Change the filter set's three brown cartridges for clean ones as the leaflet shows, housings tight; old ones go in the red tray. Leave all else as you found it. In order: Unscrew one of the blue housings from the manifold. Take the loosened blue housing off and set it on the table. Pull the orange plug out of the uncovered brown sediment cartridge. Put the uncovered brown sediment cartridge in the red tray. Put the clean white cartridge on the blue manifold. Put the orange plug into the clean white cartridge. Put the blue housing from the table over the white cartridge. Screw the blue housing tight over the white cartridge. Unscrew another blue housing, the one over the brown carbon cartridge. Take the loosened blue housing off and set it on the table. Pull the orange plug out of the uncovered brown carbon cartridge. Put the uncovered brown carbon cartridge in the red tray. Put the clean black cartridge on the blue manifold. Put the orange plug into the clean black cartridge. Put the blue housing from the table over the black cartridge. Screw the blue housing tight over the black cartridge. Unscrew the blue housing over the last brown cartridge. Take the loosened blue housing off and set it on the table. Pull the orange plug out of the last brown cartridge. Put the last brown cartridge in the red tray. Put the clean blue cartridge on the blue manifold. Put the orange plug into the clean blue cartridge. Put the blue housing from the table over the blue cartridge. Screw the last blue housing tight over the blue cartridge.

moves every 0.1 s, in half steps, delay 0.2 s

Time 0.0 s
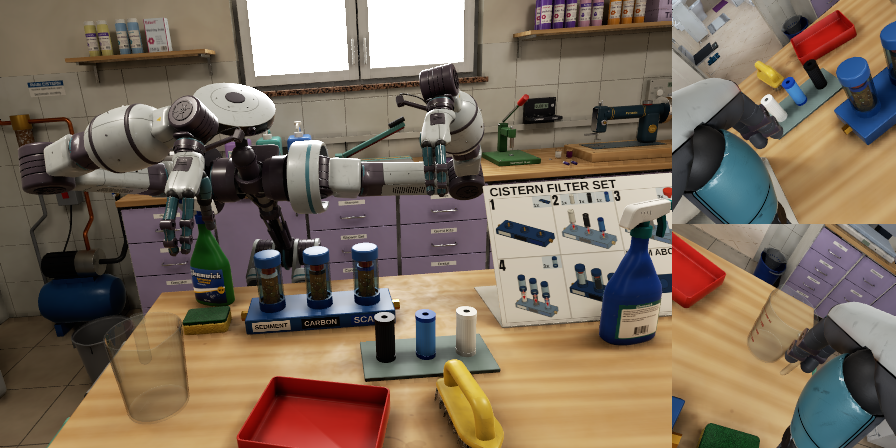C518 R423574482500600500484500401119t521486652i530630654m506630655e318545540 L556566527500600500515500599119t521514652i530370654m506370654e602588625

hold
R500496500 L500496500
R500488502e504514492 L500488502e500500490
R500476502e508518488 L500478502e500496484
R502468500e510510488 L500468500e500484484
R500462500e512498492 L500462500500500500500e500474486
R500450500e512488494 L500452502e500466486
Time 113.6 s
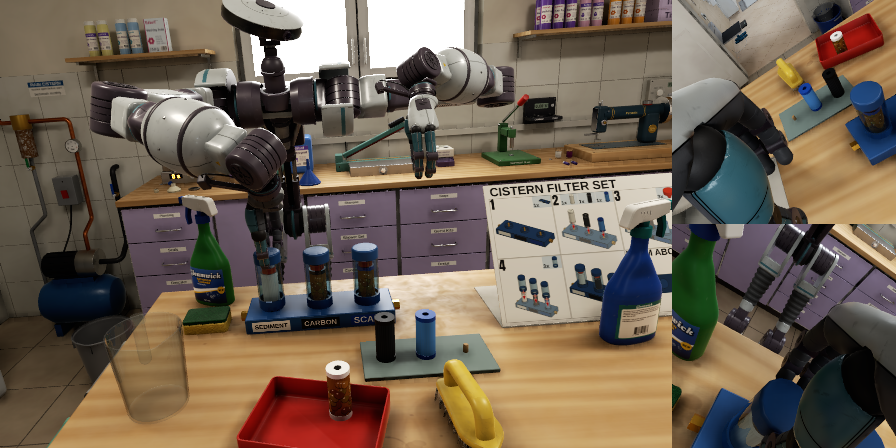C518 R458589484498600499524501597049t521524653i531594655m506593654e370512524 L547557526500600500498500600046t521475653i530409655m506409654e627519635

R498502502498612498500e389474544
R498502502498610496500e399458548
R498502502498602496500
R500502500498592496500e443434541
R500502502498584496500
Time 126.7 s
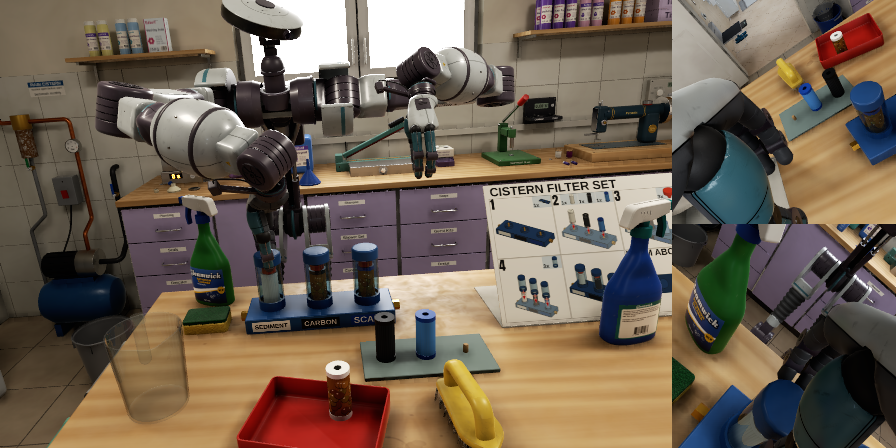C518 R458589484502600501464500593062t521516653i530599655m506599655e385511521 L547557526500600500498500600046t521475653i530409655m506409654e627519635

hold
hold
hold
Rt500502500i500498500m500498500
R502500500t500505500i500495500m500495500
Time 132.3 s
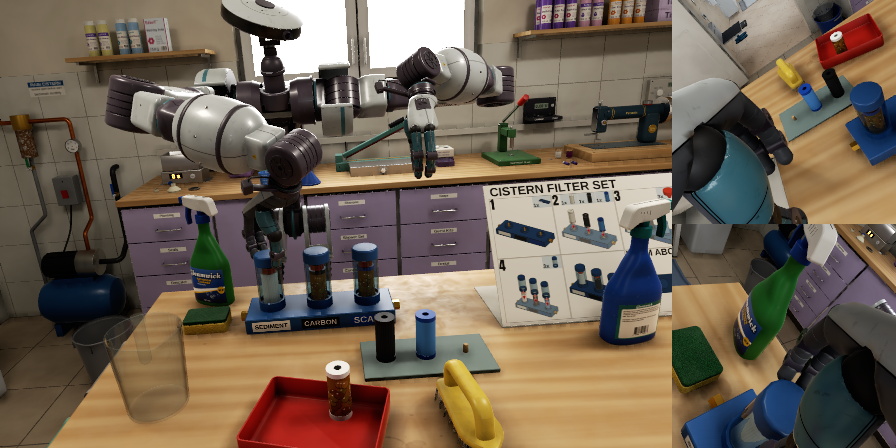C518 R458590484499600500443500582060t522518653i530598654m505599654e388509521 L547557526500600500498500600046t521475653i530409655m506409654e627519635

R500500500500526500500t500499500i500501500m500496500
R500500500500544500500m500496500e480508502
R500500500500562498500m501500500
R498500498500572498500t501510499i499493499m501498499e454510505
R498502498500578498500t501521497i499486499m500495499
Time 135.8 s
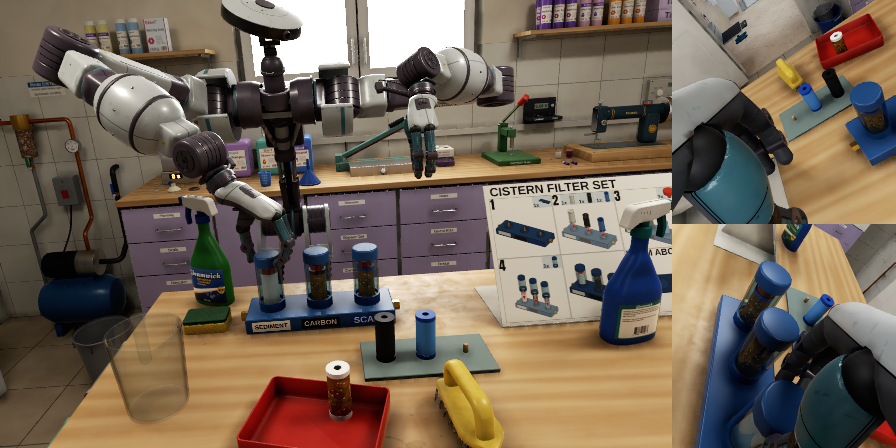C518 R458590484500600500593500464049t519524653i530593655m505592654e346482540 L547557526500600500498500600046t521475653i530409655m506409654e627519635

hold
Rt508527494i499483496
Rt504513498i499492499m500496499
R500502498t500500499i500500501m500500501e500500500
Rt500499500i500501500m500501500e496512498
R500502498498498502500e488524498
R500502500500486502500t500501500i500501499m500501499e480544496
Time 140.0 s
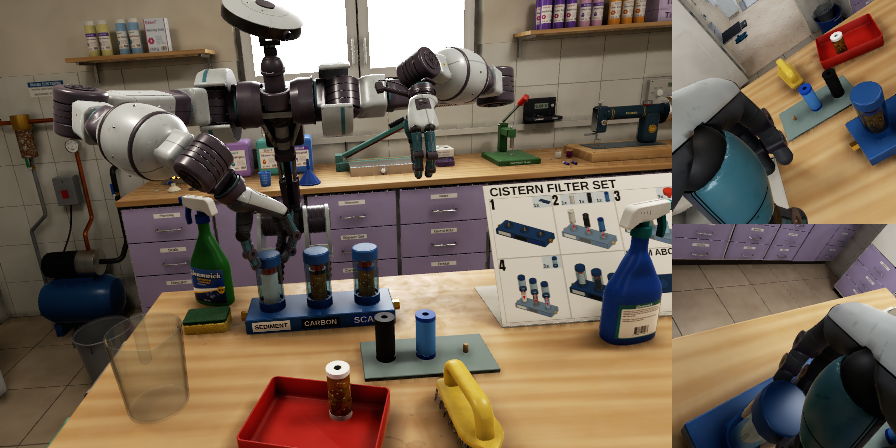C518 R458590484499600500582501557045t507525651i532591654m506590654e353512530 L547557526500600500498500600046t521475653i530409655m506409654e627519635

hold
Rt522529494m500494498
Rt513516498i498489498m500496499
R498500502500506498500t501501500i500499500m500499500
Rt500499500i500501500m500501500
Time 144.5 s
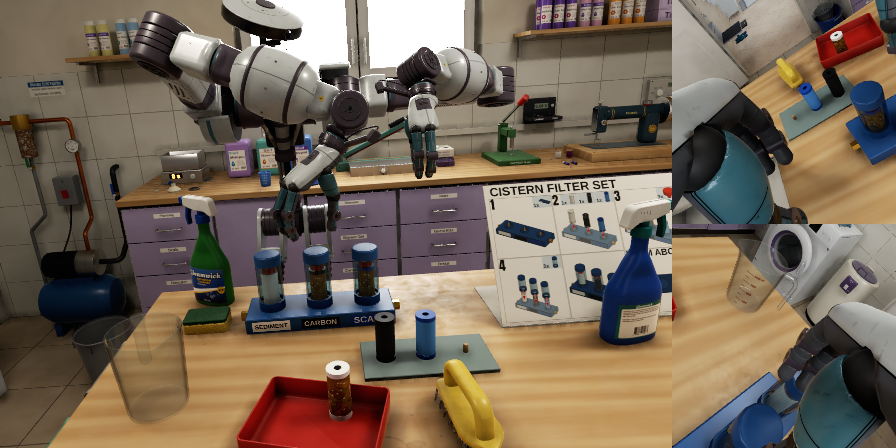C518 R484576484501600499408500462068t521514653i530602655m506602655e407480527 L547557526500600500498500600046t521475653i530409655m506409654e627519635

hold
R500500502500500500500
hold
R504510500
R506530500
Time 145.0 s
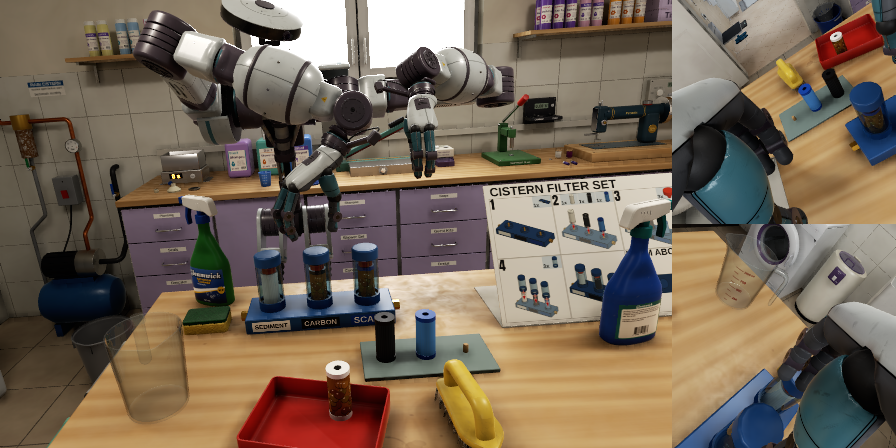C518 R484576484500600500407500464068t521514653i530602655m506602655e410480527 L547557526500600500498500600046t521475653i530409655m506409654e627519635

R504546500
R502552500
R502546500
R500538502
R500524500
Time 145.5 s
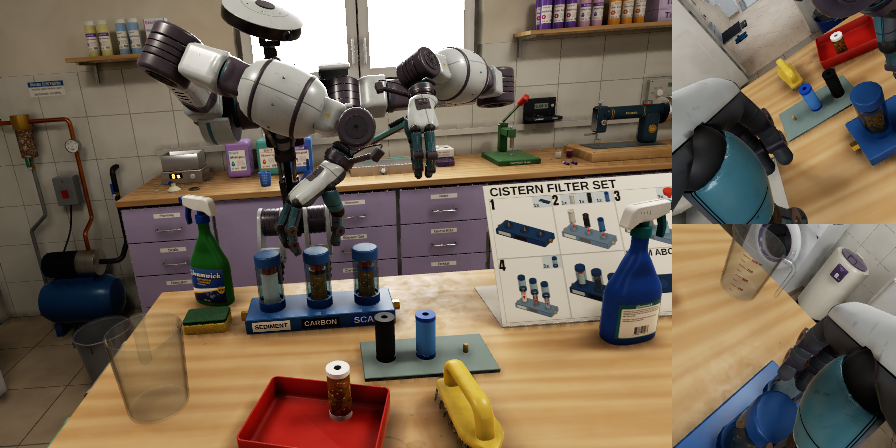C518 R485585484500600500407500464068t521514653i530602655m506602655e411485525 L547557526500600500498500600046t521475653i530409655m506409654e627519635

R500510500
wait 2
L500500500
Rt501503500i499497500m500496500
Rt501505500i499495500m500495500
Ri500495500m500495500
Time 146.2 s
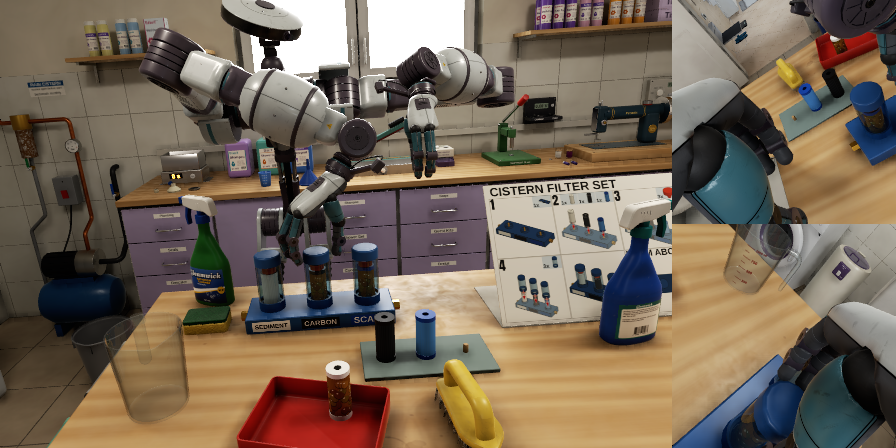C518 R485590484500600500407500464068t521514653i530602655m506602655e412489524 L547557526500600500498500600046t521475653i530409655m506409654e627519635

Rt500504500i500495500m500495500
Rt500504500i500495500m500495500
Rt500504500i500494500m500495500
Rt500504500i500498500m500500499
Rt500499500m500499500
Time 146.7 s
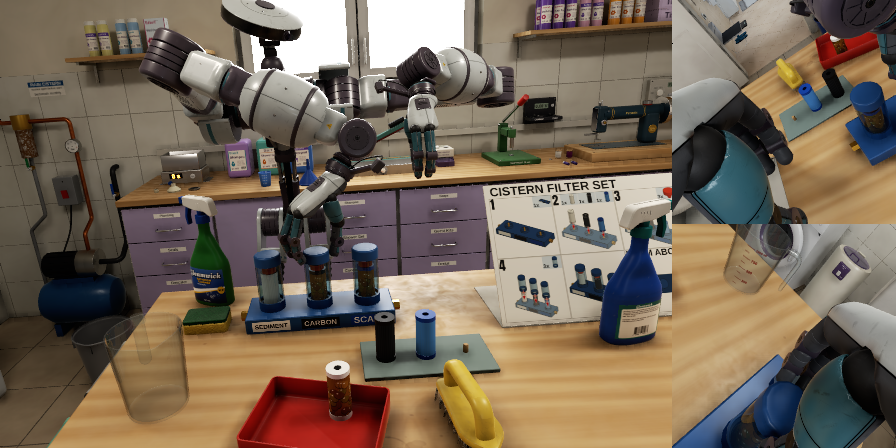C518 R485590484500600500407500464053t522521653i530594655m506594655e412489524 L547557526500600500498500600046t521475653i530409655m506409654e627519635

Rt501513498i500491498m500495499
Rt502527495i500481496m500489498
Rt503537490i500474493m500486496
Ri499475494
Rt503537490i499474494m501485496
hold
Ri499474493
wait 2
R500500500500494500500e500494502
R500500500500486500500e496486504
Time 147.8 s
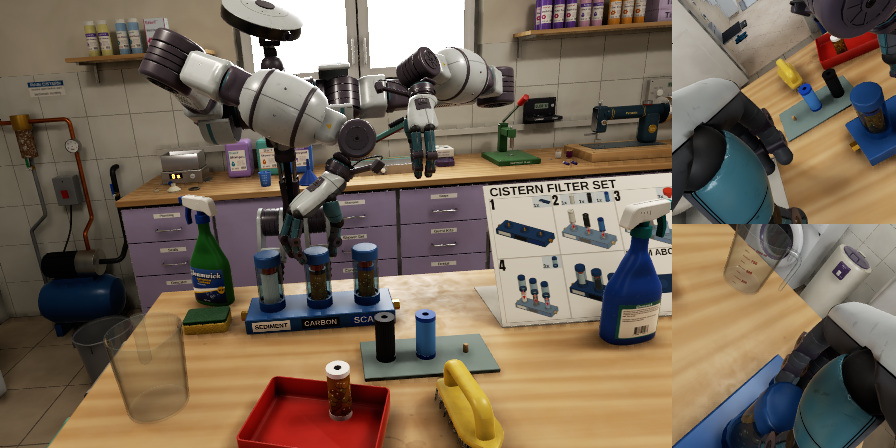C518 R485590484500600500407500464048t522523653i530592655m505592654e412489524 L547557526500600500498500600046t521475653i530409655m506409654e627519635

R502500500500476500500
R502500500500464500500
R502500500500446500500
R504500500500428500500t498537489m501487496e438500497
R504500500500410498500
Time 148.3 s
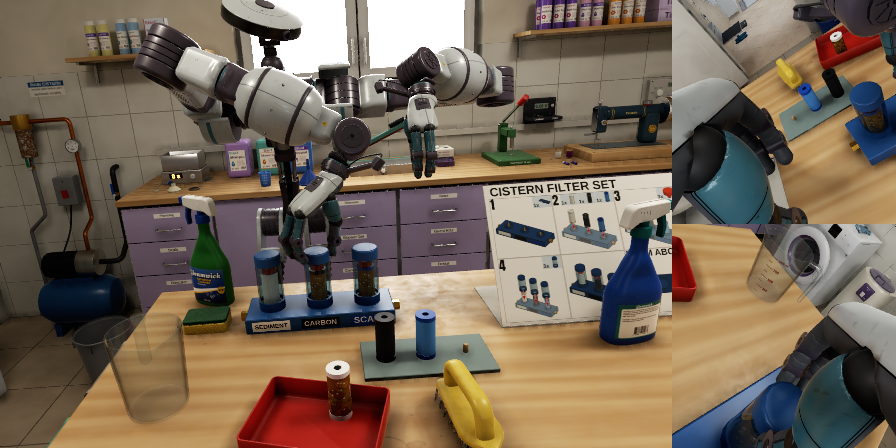C518 R485590484500600500416500446048t525523653i529592655m505591654e410486525 L547557526500600500498500600046t521475653i530409655m506409654e627519635

R502500502500396498500e388516498
R500500504500388498500
R500500504500388496500
R500500502500392496500
R500500502502398496500e404506520
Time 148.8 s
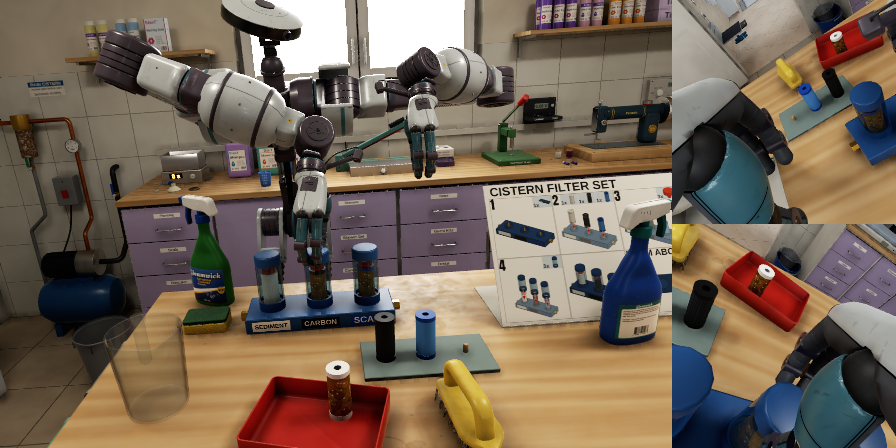C518 R486589485499600500489500401048t520523653i530591654m505592654e387487525 L547557526500600500498500600046t521475653i530409655m506409654e627519635

R500500502502410496500
R500500502502426496500e452496515
R500502500502434498500
R500500500502438498500
R500500500502446498500
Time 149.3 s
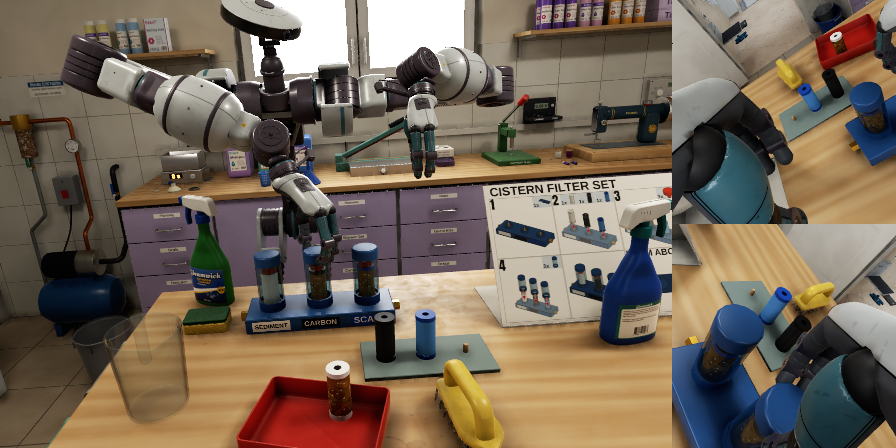C518 R485589485499600499566500425048t520523653i530591654m505592654e366488530 L547557526500600500498500600046t521475653i530409655m506409654e627519635

R502500500502452498500t505538489i500476494
R502500500502454498500e476552494
R502500500502454498500e466594491
R504500500502448500500e468626489
R504500500502442500500e482642488
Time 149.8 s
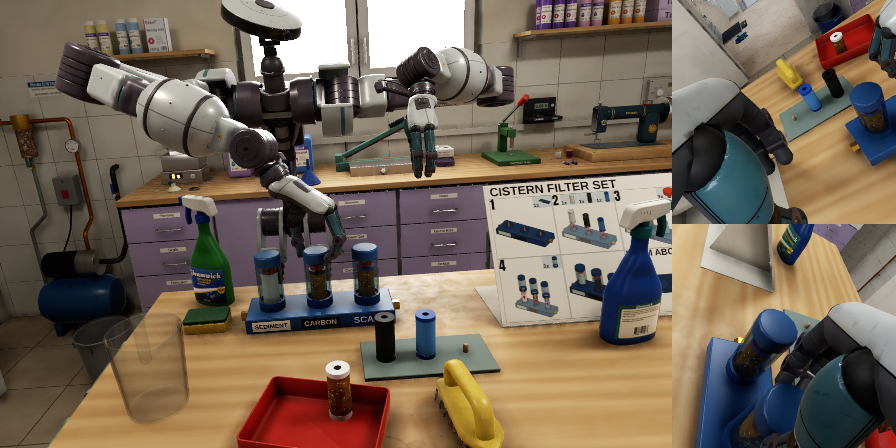C518 R485589485500600499593500464048t520522653i530590654m505591654e361491530 L547557526500600500498500600046t521475653i530409655m506409654e627519635

R504500502504438498500e500632490
R502498502504434498500
R504498502502424500500
R504498502502414500500e572546479
R504498502502404500500
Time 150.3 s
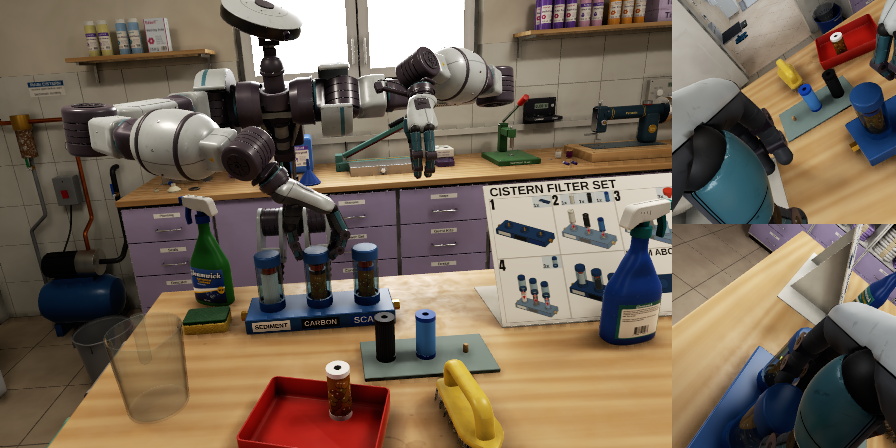C518 R484589485500600499598500518048t521522653i530590654m505591654e358522528 L547557526500600500498500600046t521475653i530409655m506409654e627519635

R504498502502396502500e612518474
R504498502502390502500e624502476
R504498502502388502500
R504498502502388504500e626486488
R504498502500388504500e618462494
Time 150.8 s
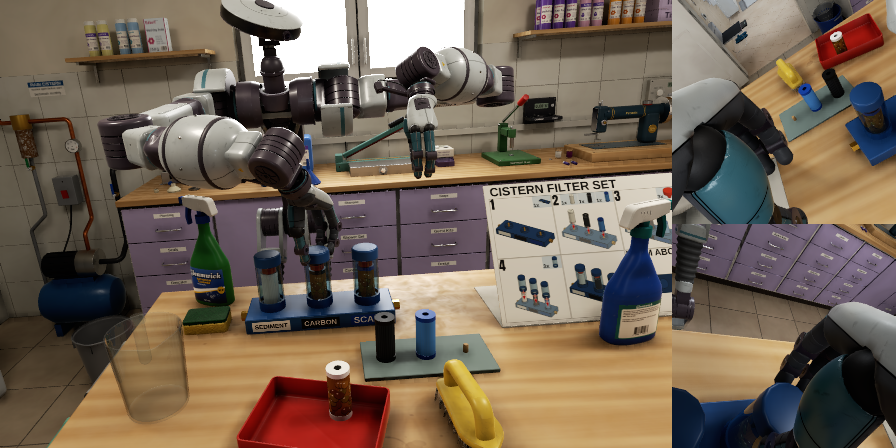C518 R484589485502600499545500589048t522522653i531590654m505591654e381529522 L547557526500600500498500600046t521475653i530409655m506409654e627519635

R504498504500396504500e602438496
R504498504500408504500e580432501
R502498504500438504500
R502498504500472504500
hold
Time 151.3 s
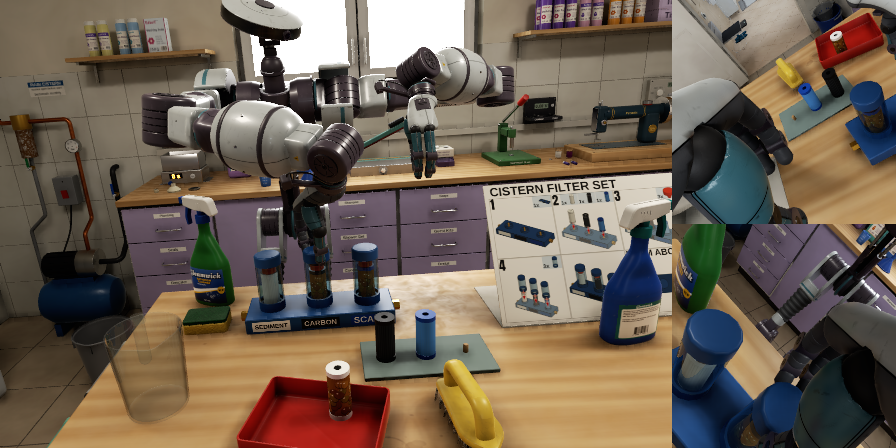C518 R484589485502600500457501590048t523522653i531590655m505590654e406519520 L547557526500600500498500600046t521475653i530409655m506409654e627519635

hold
R500500502500500500500
hold
hold
Rt500538489m501488497
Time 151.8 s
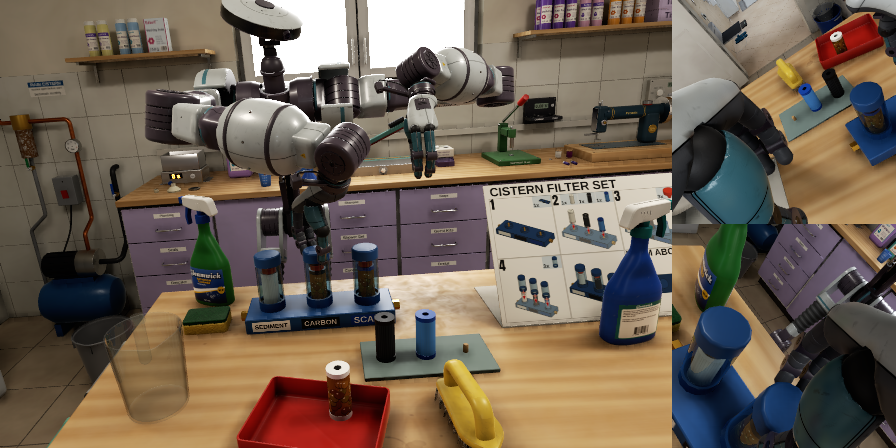C518 R484589485502600500451501587048t523522653i531590654m505590654e408517520 L547557526500600500498500600046t521475653i530409655m506409654e627519635

hold
R502498502t500522496i499487497m501493498
R504498504500500504500t501502500i500499500m500499500
R504498504500502504500t501499500i500501500m499500500
hold
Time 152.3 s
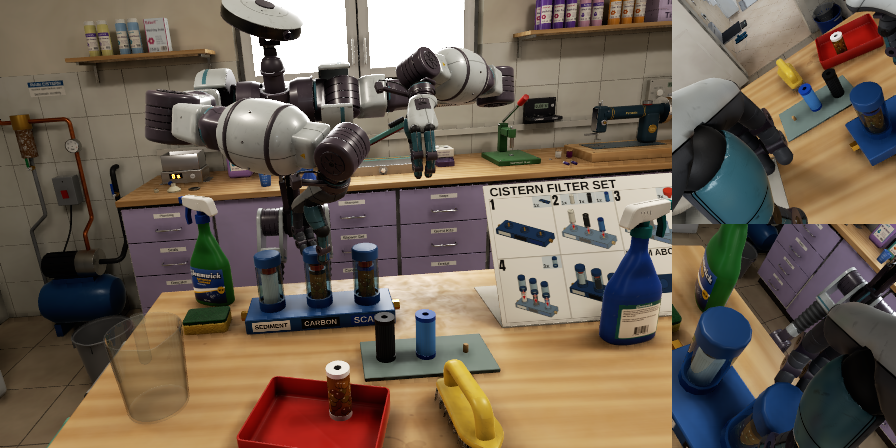C518 R484589485502600500451501587049t522522653i531591655m506591655e408517520 L547557526500600500498500600046t521475653i530409655m506409654e627519635

R502500500t499500500m500501500
R502500500500504500500t499500500i500501500
R500500500500512502500t499496500i500504500m501505500
R500500500500522502500t498494500i499507500m500508500
R498500500500544500500t498496500i499507500m500506500e474506498
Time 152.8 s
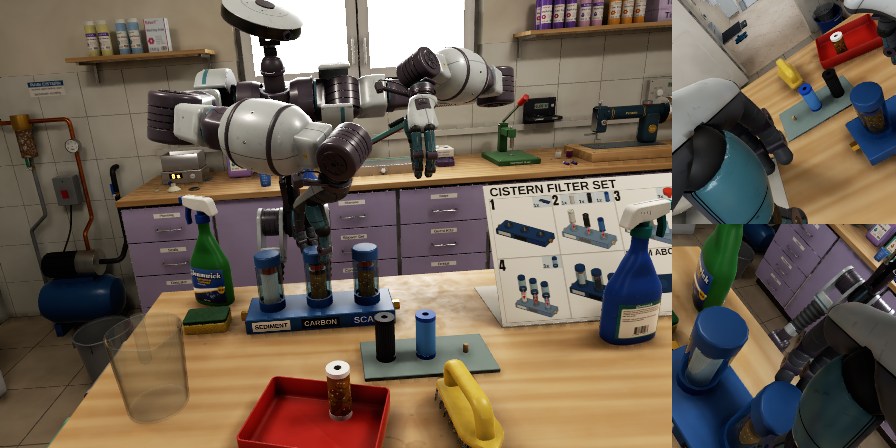C518 R484589485501600500453501588053t523519653i531594655m505592655e409518520 L547557526500600500498500600046t521475653i530409655m506409654e627519635

R498500500500578500500t499499500i499503500
R496498500500602500500t499501500e416512497
R494502500502610498500t500502500i500499500e394510502
R496498500502612498500
R498496502500614496500t500501500e372496514
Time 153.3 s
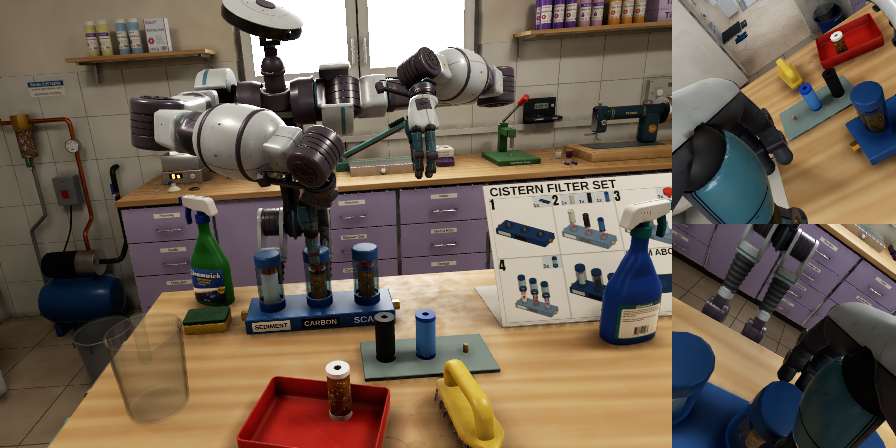C518 R484590485499600499524501597063t522516653i530600655m505599655e394520520 L547557526500600500498500600046t521475653i530409655m506409654e627519635

R498500504500612496500e370484522
R498498502500606496500
R498496502500600496500e404456528
R498500502500588496500
R500498502500578496500e450428523
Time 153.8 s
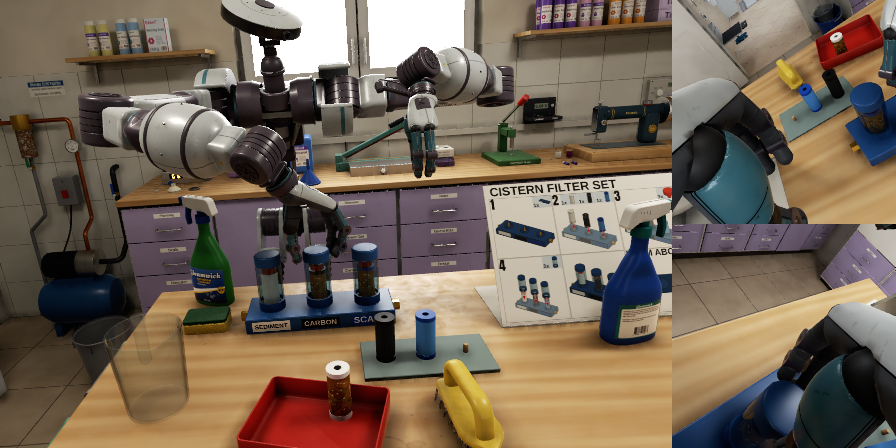C518 R484589485498600500594502534062t522517653i530600655m505599655e366514525 L547557526500600500498500600046t521475653i530409655m506409654e627519635

R500500504500570496500
R500498502498556496500e490412518
R500500502498544498500
R500500502498540500500
R500500500498538500500
